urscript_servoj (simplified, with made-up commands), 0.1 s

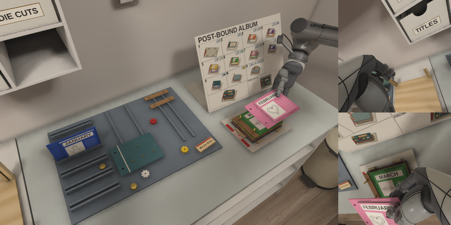R joints -12 73 3 77 119 -97 58, 323 -585 914, -16 98 -12, 12 -10 -99, 0, tips 17 42 134, 26 59 135, 8 58 135, -12 56 131. L joints 64 64 -48 117 58 -85 63, 673 250 1166, 0 0 -100, -100 0 0, 104, tips 9 10 133, 25 -112 135, 7 -113 135, -11 -113 131. Torso joints 788. Base. Camera 280 118 1473, 40 -54 -74, -81 -59 0
right: servoj([-0.2122, 1.2784, 0.0515, 1.3381, 2.0709, -1.6908, 1.0075])
right: rq_move(255)
right: set_thumb([0.017, 0.042, 0.134])
right: set_index([0.026, 0.059, 0.135])
right: set_middle([0.008, 0.058, 0.135])
right: set_ring([-0.012, 0.056, 0.131])
left: servoj([1.1216, 1.1156, -0.8396, 2.0435, 1.0199, -1.4896, 1.0972])
left: rq_move(0)
left: set_thumb([0.009, 0.010, 0.133])
left: set_index([0.025, -0.112, 0.135])
left: set_middle([0.007, -0.113, 0.135])
left: set_ring([-0.011, -0.113, 0.131])
set_torso([0.788])
set_base([0.000, 0.000, 0.0000])

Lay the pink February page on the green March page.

right: servoj([-0.1955, 1.2706, 0.0405, 1.3212, 2.0616, -1.6954, 1.0008])
right: set_thumb([0.020, 0.081, 0.114])
right: set_index([0.021, 0.038, 0.125])
right: set_middle([0.006, 0.047, 0.130])
right: set_ring([-0.011, 0.048, 0.128])
set_base([0.000, 0.000, 0.0001])
